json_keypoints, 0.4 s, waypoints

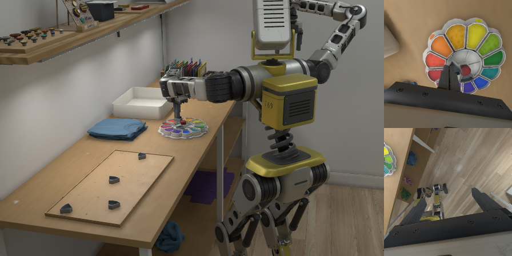R 341 -317 1154, 0 0 -100, 0 -100 0, 110. L 590 130 844, 1 1 -100, -97 -22 -1, 1. Base. Camera -1305 1032 1588, 83 -43 -36, -47 -88 -2
{"right": {"points": [340.5, -317.4, 1273.9, 340.5, -252.3, 1154.0, 340.6, -382.3, 1153.9]}, "left": {"points": [589.7, 129.5, 964.5, 580.1, 128.0, 844.4, 600.5, 132.6, 844.5]}, "base": [0.0, 0.0, 0.000]}

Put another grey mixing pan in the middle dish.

{"right": {"points": [340.5, -317.5, 1274.0, 340.5, -252.4, 1154.0, 340.5, -382.4, 1153.9]}, "left": {"points": [589.7, 129.6, 943.6, 580.6, 128.3, 823.6, 600.1, 132.7, 823.7]}, "base": [0.1, 0.0, 0.000]}
